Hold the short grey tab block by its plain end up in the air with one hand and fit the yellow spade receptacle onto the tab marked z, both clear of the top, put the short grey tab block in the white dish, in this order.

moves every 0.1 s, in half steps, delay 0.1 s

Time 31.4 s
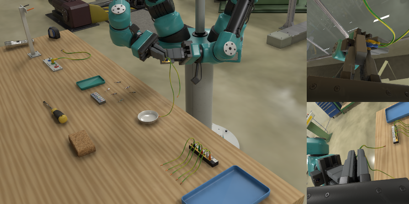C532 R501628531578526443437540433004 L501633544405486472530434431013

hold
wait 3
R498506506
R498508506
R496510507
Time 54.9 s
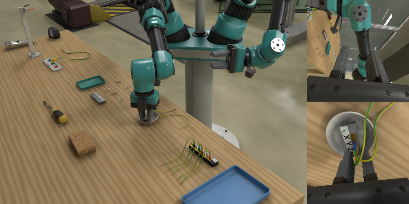C532 R480687521500600500597500474018 L543639540401495484504400506034

R498490493496500502500
R495478490492500503500
R494464489487500502500
R491454492486500504500
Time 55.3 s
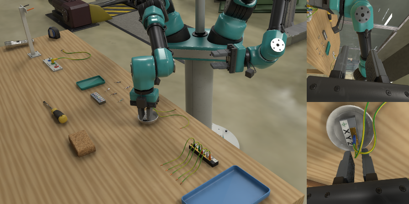C532 R480683520498600496597500474018 L543639540401495484504400506034

R486444498486500504522
R482438506487500502500
R477434514490500502500
R473432522492500503500
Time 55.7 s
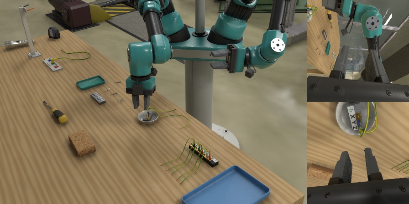C532 R477671520496599486597500474032 L543639540401495484504400506034

R471434528493500502500
R472442529494500500500
R478456523
R486468517497500500500
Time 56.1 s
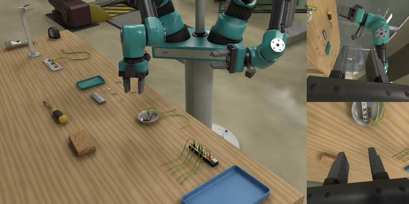C532 R471657525495598481597500474040 L543639540401495484504400506034

R493484508
R497494503
hold
hold
